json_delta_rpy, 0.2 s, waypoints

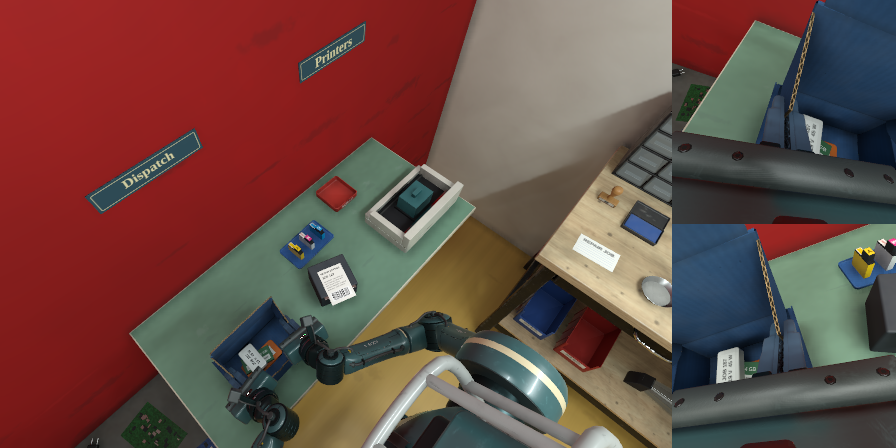R 499 -59 138, 86 -8 -50, -11 -99 -3, 2. L 500 123 134, 87 7 -49, 10 -99 4, 3. Base. Camera 192 82 1141, 35 -39 -85, -73 -68 0

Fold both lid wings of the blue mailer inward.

{"right": {"position": {"x": -6.5, "y": 1.0, "z": -12.9}, "rotation": {"roll": 0.0, "pitch": -7.0, "yaw": -1.1}, "grip": 0.04}, "left": {"position": {"x": -6.6, "y": -1.6, "z": -11.4}, "rotation": {"roll": -0.8, "pitch": -7.0, "yaw": 1.4}, "grip": 0.04}, "base": {"forward": -0.2, "left": 0.2, "turn_left": 0.0}}
